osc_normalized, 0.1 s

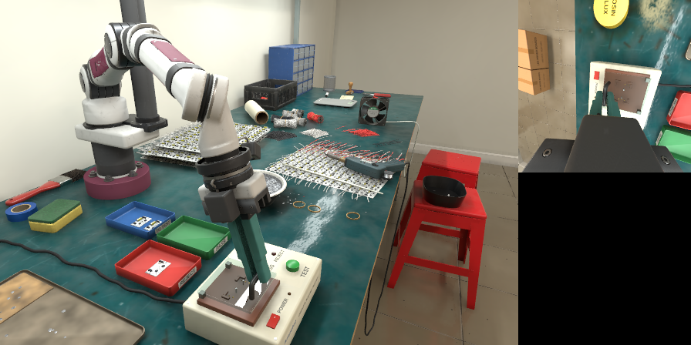R 260 569 105, 0 29 -96, 1 -96 -29, 8. Camera 591 738 417, -82 -41 -40, -45 89 0

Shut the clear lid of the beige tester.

[0.000, 0.000, 0.000, 0.000, 0.000, 0.000, 0.41]
